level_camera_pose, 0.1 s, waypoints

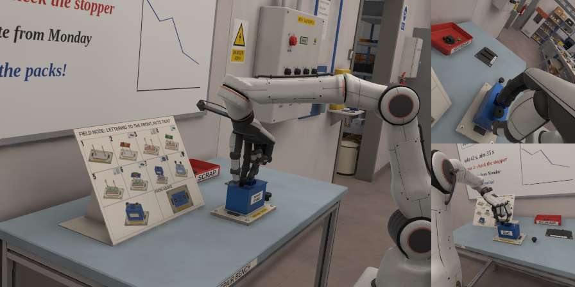R 120 383 1399, 1 100 0, 53 -1 85, 44, tips 22 32 177, 34 97 178, 9 98 177, -14 57 93, -31 55 85. Base. Camera 513, 2 21 98, 99 -10 0
R530596600501600500553499585044t500500500i500500500m500500500r500500500l500500500 B500500500

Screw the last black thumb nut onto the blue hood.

R531589601501600500553500585041t500502500
